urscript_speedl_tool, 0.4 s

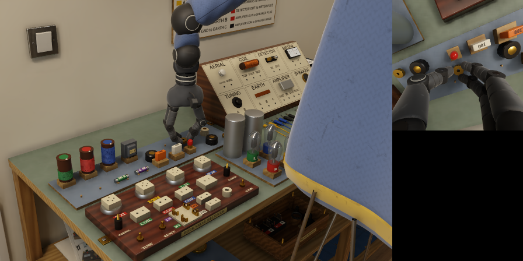R -14 625 1215, 0 100 0, -95 0 -31, 12, tips 0 -20 177, 15 17 178, -15 12 177. Base. Camera 670, 2 44 90, 100 -4 0

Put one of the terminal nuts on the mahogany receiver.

speedl(in_tool([0.000, 0.001, -0.032, 0.00, 0.00, 0.00]), a=5)
rq_move(255)
set_thumb([0.000, 0.000, 0.000])
set_index([0.000, 0.000, 0.000])
set_middle([0.000, 0.000, 0.000])
set_base([0.000, 0.000, 0.000])
